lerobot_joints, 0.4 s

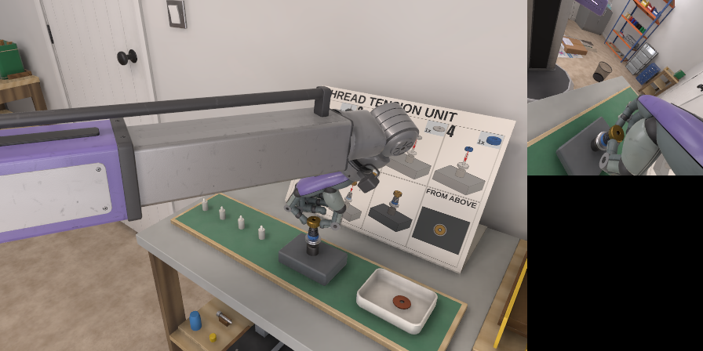R joints 18 86 265 27 -112 -130, 695 -134 98, 0 0 -100, -45 89 0, 6, tips 18 29 104, 18 65 105, 6 35 83, -8 31 75, -17 31 67. Torso joints 651. Base. Camera 239 -523 531, 58 66 -48, 74 -67 -3
{"j1.pos": 17.8, "j2.pos": 86.0, "j3.pos": 265.3, "j4.pos": 27.5, "j5.pos": -111.5, "j6.pos": -130.0, "grip.pos": 6, "thumb_x.pos": 17.9, "thumb_y.pos": 28.7, "thumb_z.pos": 103.7, "index_x.pos": 18.0, "index_y.pos": 64.8, "index_z.pos": 104.6, "middle_x.pos": 6.4, "middle_y.pos": 34.5, "middle_z.pos": 83.1, "ring_x.pos": -8.2, "ring_y.pos": 30.5, "ring_z.pos": 75.0, "little_x.pos": -17.1, "little_y.pos": 31.0, "little_z.pos": 66.6, "t1.pos": 651.0, "forward.pos": 0.0, "left.pos": 0.0, "turn_left.pos": 0.0}

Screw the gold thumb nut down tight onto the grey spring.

{"j1.pos": 21.0, "j2.pos": 85.8, "j3.pos": 211.0, "j4.pos": 35.8, "j5.pos": -93.9, "j6.pos": -102.9, "grip.pos": 0, "thumb_x.pos": 17.7, "thumb_y.pos": 35.5, "thumb_z.pos": 101.5, "index_x.pos": 18.9, "index_y.pos": 58.0, "index_z.pos": 101.6, "middle_x.pos": 6.4, "middle_y.pos": 32.5, "middle_z.pos": 76.9, "ring_x.pos": -8.0, "ring_y.pos": 29.0, "ring_z.pos": 69.0, "little_x.pos": -15.6, "little_y.pos": 29.5, "little_z.pos": 60.2, "t1.pos": 651.0, "forward.pos": -0.1, "left.pos": 0.0, "turn_left.pos": 0.0}
